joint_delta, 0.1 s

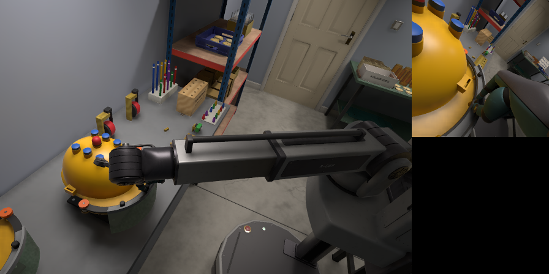R joints -36 89 215 -29 -108 121, 628 305 189, 0 4 -100, 0 -100 -4, 0, tips 15 37 122, 16 60 122, 7 33 70, -8 28 64, -17 31 56. Torso joints 689. Base. Camera 395 671 782, 18 -74 -65, -91 -38 18

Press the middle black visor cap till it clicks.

R500509500498493495500t501514495i501492498m500500500r500500499l500500501 B500500500
